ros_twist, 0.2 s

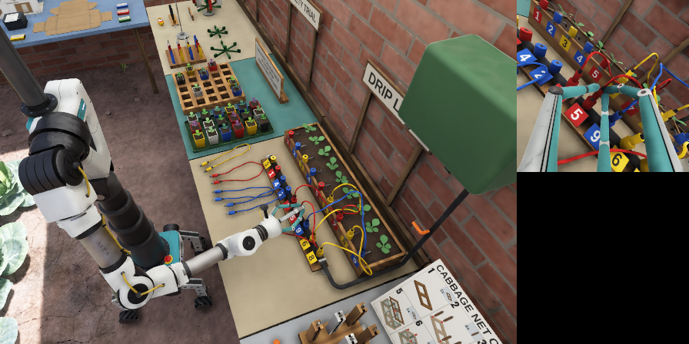R 705 -144 95, 84 49 -23, 52 -84 11, 7, tips 0 -14 199, 5 6 197, -4 8 197. Base. Camera 436 -760 1156, 10 61 -79, 98 -18 -1

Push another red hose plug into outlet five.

twist: {linear: {x: -0.002, y: -0.008, z: -0.044}, angular: {x: 0.00, y: -0.02, z: 0.00}}
gripper: {position: 0.010}
thumb: {thumb_x: 0.000, thumb_y: 0.006, thumb_z: -0.003}
index: {index_x: -0.005, index_y: -0.003, index_z: -0.005}
middle: {middle_x: 0.006, middle_y: -0.005, middle_z: -0.005}
cmd_vel: {linear: {x: 0.000, y: 0.000}, angular: {z: 0.00}}
